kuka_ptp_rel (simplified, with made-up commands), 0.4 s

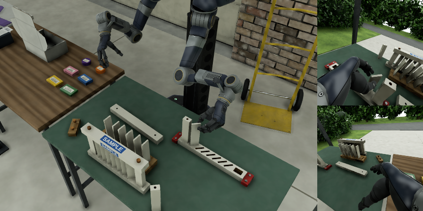R joints 19 32 -28 101 52 -87 22, 483 -21 183, -22 60 -77, 94 34 0, 96, tips 15 -12 123, 21 106 124, 4 106 125, -13 107 122, -28 104 102. L joints 29 37 62 92 26 -91 -7, 398 582 141, 70 -34 -63, -46 -89 -3, 21, tips 15 -29 124, 23 -65 126, 7 -65 125, -10 -40 66, -22 -39 59. Torso joints 551. Base. Camera 1039 1205 1109, -41 -60 -69, -82 58 -2

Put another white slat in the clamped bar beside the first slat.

L: PTP_REL {A1 3.13, A2 2.19, A3 -1.35, A4 0.70, A5 -0.93, A6 -3.60, A7 0.43}
L: GRIP(21.7)
